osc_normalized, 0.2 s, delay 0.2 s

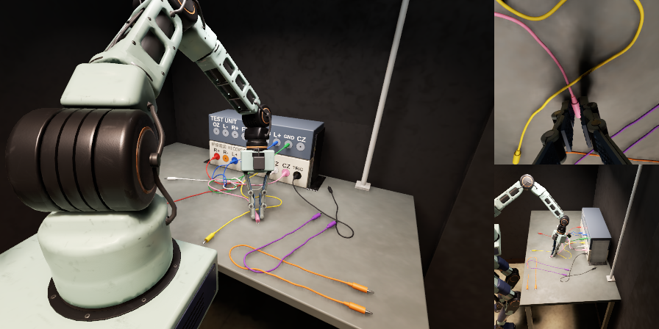R 464 -64 23, -32 -14 -94, 39 -92 0, 11. Base. Camera -157 -224 444, 88 28 -39, 31 -95 3

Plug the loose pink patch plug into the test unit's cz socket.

[0.037, -0.016, 0.205, -0.001, 0.000, 0.029, 1.00, 0.000, 0.000, 0.000]
